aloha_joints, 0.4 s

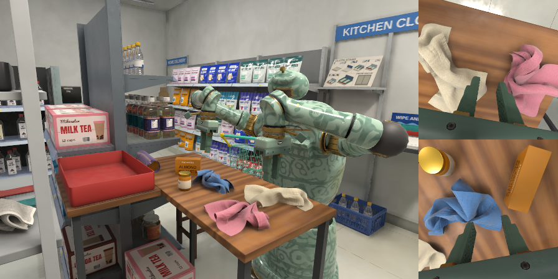R joints 140 32 -96 103 -107 113 43, 541 -125 129, 8 -1 -100, -16 -99 0, 40. L joints 129 48 -86 105 153 -130 16, 541 230 117, 0 0 -100, 100 1 0, 27. Torso joints 108. Base. Camera 1109 714 374, -56 -80 -20, -82 57 2
[2.259, 0.837, -1.501, 1.830, 2.667, -2.267, 0.287, 0.24, 2.436, 0.566, -1.676, 1.806, -1.867, 1.966, 0.748, 0.36, 0.108, 0.000, 0.000, 0.000]

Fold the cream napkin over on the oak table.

[2.263, 0.838, -1.500, 1.831, 2.670, -2.268, 0.288, 0.24, 2.394, 0.360, -1.585, 1.834, -1.829, 1.956, 1.036, 0.32, 0.107, 0.000, 0.000, 0.000]
